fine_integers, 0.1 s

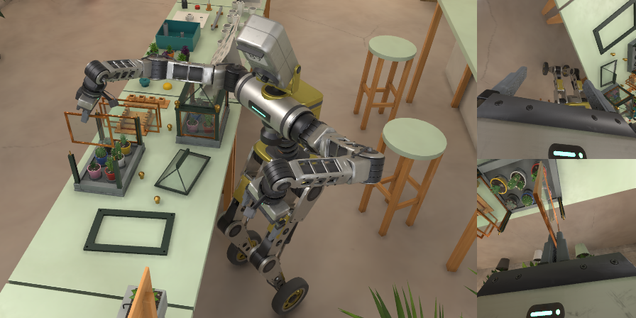R 594 -370 341, 26 -27 -93, 72 70 -1, 4. L 420 375 382, 0 -26 -97, 0 -97 26, 110. Base. Camera 994 979 1315, -48 -58 -66, -79 61 4
59438,-36963,34089,10803,25648,-2185,352,41984,37516,38169,28822,-14,-6,11000,0,0,0

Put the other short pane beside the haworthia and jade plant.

60897,-35626,32887,10767,25608,-2151,0,41944,37488,38204,28814,-16,-4,11000,1,-3,-1
